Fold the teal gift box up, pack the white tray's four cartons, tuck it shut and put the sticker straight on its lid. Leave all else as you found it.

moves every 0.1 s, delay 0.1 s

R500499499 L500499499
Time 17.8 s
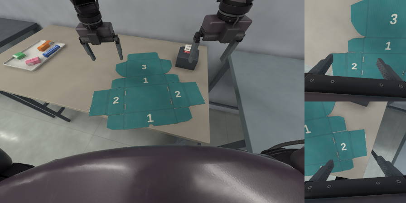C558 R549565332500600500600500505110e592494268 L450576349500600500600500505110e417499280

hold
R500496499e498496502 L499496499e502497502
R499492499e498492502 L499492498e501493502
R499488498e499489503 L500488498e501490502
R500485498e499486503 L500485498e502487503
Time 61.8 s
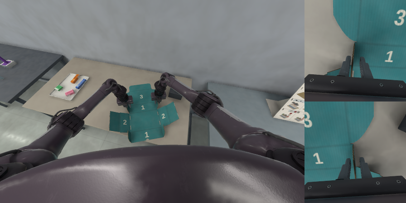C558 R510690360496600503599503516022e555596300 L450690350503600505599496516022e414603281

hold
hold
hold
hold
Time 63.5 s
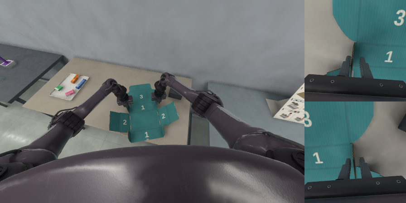C558 R510690360496600503599504516022e555596300 L450690350503600504599496516022e414602281

hold
hold
hold
R498498498504501500500 L497498501503501500500
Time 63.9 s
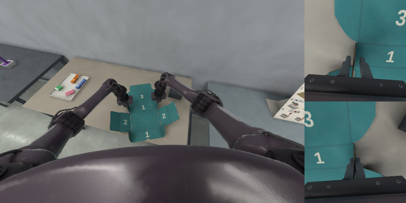C558 R510690360496600503599504516002e555595300 L450690350503600504599496516022e415602281

R493495499511502499500 L492496504509502500500
R490494501517504498500 L489495508513504501500
R487493502523506498500e524510489 L488494512514505501500
R487492502527507499500e527508488 L488494513509506501500
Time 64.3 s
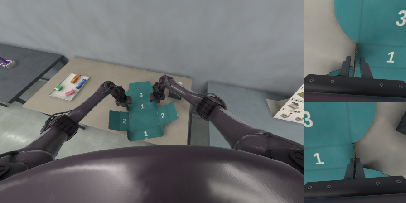C558 R507688360498599517599499514002e561599297 L447689352503599516599495513022e408603277

R488493499531506501500e527504490 L489495509502507501500
R491495495532505502500e524497496 L493497503495506501500
R496498489530503502500e514490505 L497498494489504500500
R499498489526501503500e502486511 L500498490487503500478
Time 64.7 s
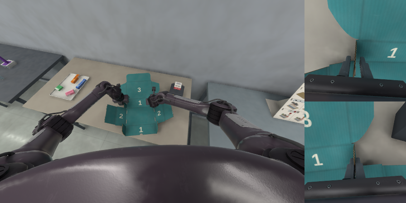C558 R502686361502583556600495503002e573601294 L442687357503598520600496503022e406601278

R502498493515500502500 L499499493492501501500
R502498498506500500500 L500499497
L500499497499500500500
hold
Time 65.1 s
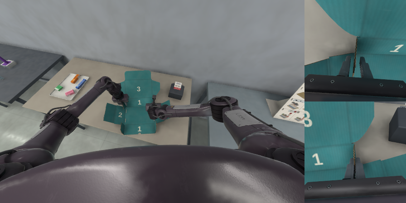C558 R502685357501568574600497501002e573597296 L442687354503600508600497501022e410599282

hold
L501499499
hold
R500499500501500500518
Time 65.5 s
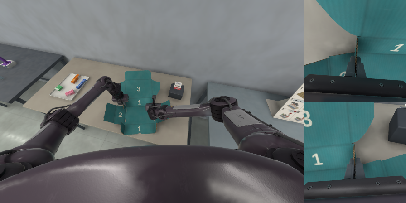C558 R502685357502567574600496501002e573597296 L442687354504600507600496501002e410599282

hold
L501499499
hold
R501499499
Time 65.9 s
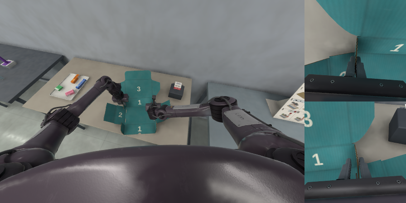C558 R502685357502567574600496501020e573597296 L442687354504600506600496501002e411599283

hold
R501500498497499501500 L501499498504499501500
R503503495487496503500 L502500495512496504500
R504504492478494504500e517508487 L503501491520493506500
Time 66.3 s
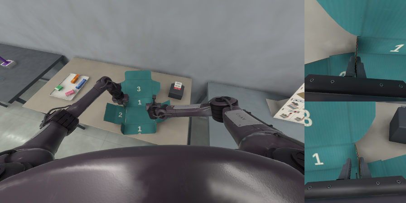C558 R502686357500570571600497503020e574597296 L442687354502599510600498502002e410599282

R504504491473495502500e502510491 L503502488525495505500e465505461
R502504490472498499500e482510498 L503503487527499503500e464497463
R501505489472499497500 L502505488526501501500
R501506489473499496500 L501506489524501501500
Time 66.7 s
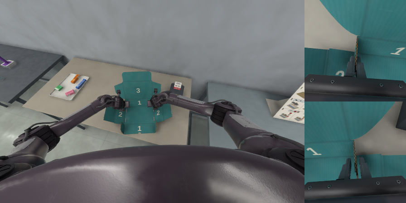C558 R503688354495592539600502508020e575601293 L443688350495590544600502508002e395601267

R501504490478500497480 L500504491519500501500
R500501493488500499500 L500501495511500500500
L500499498
hold
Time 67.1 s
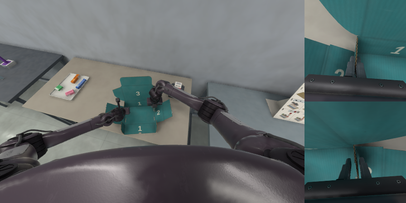C558 R503689351498599514600501508020e563601295 L443690347495578562600500508002e391599259

hold
R501499499
R500499499500500500500
hold
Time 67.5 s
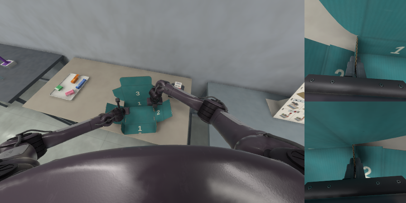C558 R503689351498599514600501508002e562601296 L443690347495578563600500508002e390599259

hold
hold
hold
L501499499501500500520
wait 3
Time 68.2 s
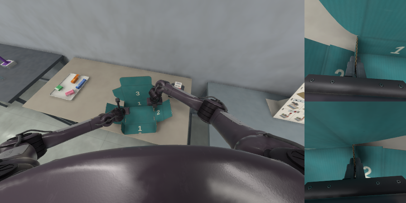C558 R503689351499599514600500508002e562601296 L443689347494578563600500508002e390599259

hold
hold
L501499498500500501508
R501501497507502501500 L501498481502501501500
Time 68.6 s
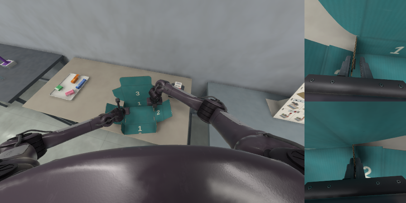C558 R503689351499599513600500509002e562601296 L443690347495578563600500508022e390599259

R500503495515505501500 L501496460505503500500
R501505492519505501500 L501496449508503500500
R501504491519502501500 L503497449512501500500e495500485
R501503494512500501500 L503499451515500500500e504509488
